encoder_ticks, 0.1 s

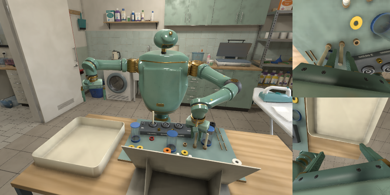R joints 103 73 -86 109 137 -123 55, 424 -385 1092, 1 0 -100, 41 -91 1, 110. L joints 86 41 -91 90 123 -111 60, 484 244 942, -15 8 -99, -42 -91 0, 28. Torso joints 354. Base. Camera 1211 115 1479, -90 -19 -40, -21 98 0
3218,2877,1074,3291,3612,649,2675,110,3030,2519,1009,3075,3442,781,2736,28,354,0,0,2048

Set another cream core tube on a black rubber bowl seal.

3218,2877,1074,3291,3612,649,2675,110,3031,2518,1009,3073,3444,781,2741,7,354,0,0,2048
